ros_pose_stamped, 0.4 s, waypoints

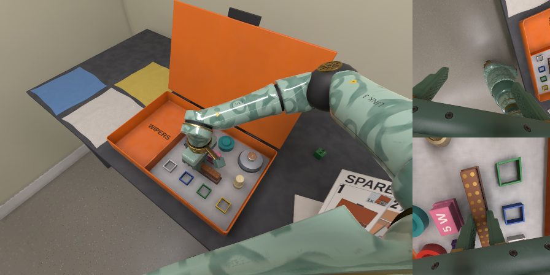R 413 -92 39, 0 0 -100, -59 81 0, 19. L 438 364 401, 0 0 -100, 0 -100 0, 110. Base. Head -17 54. Camera 118 -21 619, 56 -17 -81, -29 -96 0
right_pose: {position: {x: 0.4127, y: -0.0925, z: 0.0394}, orientation: {x: -0.307, y: 0.952, z: -0.001, w: 0.001}}
right_gripper: {position: 0.0193}
left_pose: {position: {x: 0.4384, y: 0.3639, z: 0.4008}, orientation: {x: 1.000, y: 0.000, z: 0.000, w: 0.000}}
left_gripper: {position: 0.1100}
base: {forward: 0.0000, left: 0.0000, turn_left: 0.000}
head: {pan: -0.299, tilt: 0.950}

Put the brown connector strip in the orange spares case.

right_pose: {position: {x: 0.4126, y: -0.0916, z: 0.0320}, orientation: {x: -0.308, y: 0.952, z: -0.001, w: 0.001}}
right_gripper: {position: 0.0140}
left_pose: {position: {x: 0.4383, y: 0.3637, z: 0.4009}, orientation: {x: 1.000, y: 0.000, z: 0.000, w: 0.000}}
base: {forward: -0.0001, left: 0.0000, turn_left: 0.000}
head: {pan: -0.296, tilt: 0.950}
